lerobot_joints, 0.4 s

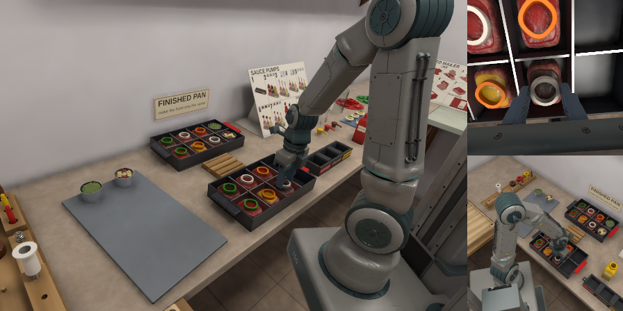R joints 45 10 -32 140 10 31 -30, 143 -299 60, 0 0 -100, -82 -57 0, 41. Torso joints 504. Base. Camera 473 368 578, -19 -83 -53, -98 15 12
{"j1.pos": 45.0, "j2.pos": 10.3, "j3.pos": -31.6, "j4.pos": 140.1, "j5.pos": 10.4, "j6.pos": 31.4, "j7.pos": -29.9, "grip.pos": 37, "t1.pos": 503.8, "forward.pos": 0.0, "left.pos": 0.0, "turn_left.pos": 0.0}

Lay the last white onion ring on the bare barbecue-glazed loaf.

{"j1.pos": 45.6, "j2.pos": 11.4, "j3.pos": -31.0, "j4.pos": 140.4, "j5.pos": 11.8, "j6.pos": 30.2, "j7.pos": -31.2, "grip.pos": 35, "t1.pos": 503.9, "forward.pos": 0.0, "left.pos": 0.0, "turn_left.pos": 0.0}
